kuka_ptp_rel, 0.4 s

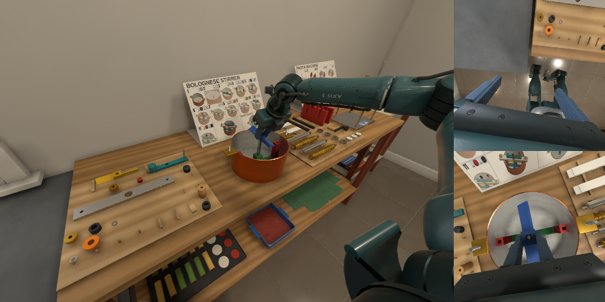R joints 117 61 -122 92 -90 60 29, 563 -378 149, 42 0 -91, 2 -100 1, 27. L joints 130 64 -89 124 -53 109 -113, 291 248 310, 0 0 -100, 0 -100 0, 110. Torso joints 334. Base. Head -24 36. Camera 109 -36 477, 74 -33 -59, -41 -91 0

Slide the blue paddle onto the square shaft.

R: PTP_REL {A1 -2.78, A2 0.03, A3 -0.57, A4 0.21, A5 -1.83, A6 -2.96, A7 1.09}
R: GRIP(16.9)
